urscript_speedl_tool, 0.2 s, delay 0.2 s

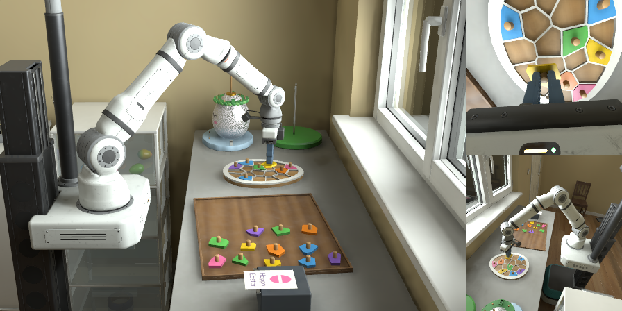R 127 735 1919, 0 100 0, 16 0 99, 11. Camera 809, 0 35 94, 100 0 0

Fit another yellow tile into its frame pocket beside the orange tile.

speedl(in_tool([-0.003, 0.003, 0.005, 0.00, 0.00, 0.00]), a=5)
rq_move(255)
